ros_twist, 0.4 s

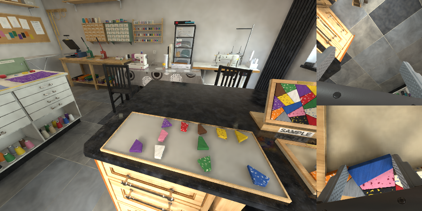R 113 -664 37, 0 -1 -100, -27 -96 1, 74. L 218 263 433, 0 0 -100, 0 100 0, 110. Base. Head -23 31. Camera 123 -35 412, 79 -34 -51, -39 -92 0

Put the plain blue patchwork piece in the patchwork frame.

right_twist: {linear: {x: 0.000, y: 0.000, z: 0.000}, angular: {x: 0.00, y: 0.00, z: 0.00}}
right_gripper: {position: 0.087}
left_twist: {linear: {x: 0.000, y: 0.000, z: 0.000}, angular: {x: 0.00, y: 0.00, z: 0.00}}
left_gripper: {position: 0.110}
cmd_vel: {linear: {x: 0.000, y: 0.000}, angular: {z: 0.000}}
head: {pan: 0.00, tilt: 0.00}
